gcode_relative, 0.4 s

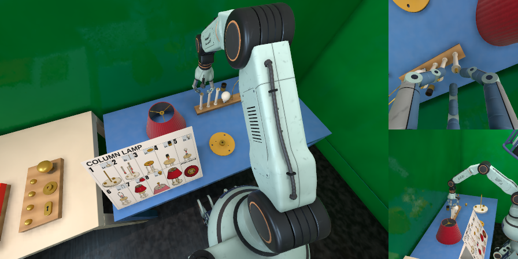R 578 -42 182, 0 -1 -100, 83 56 0, 31, tips 0 -25 146, 20 12 146, -20 12 146. Base. Head -18 61. Camera 35 189 793, 46 -15 -87, -31 -95 0

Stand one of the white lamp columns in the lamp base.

G91 G1 X0.9 Y6.8 Z-30.1 A0.5 B-0.2 C0.0 S36.2
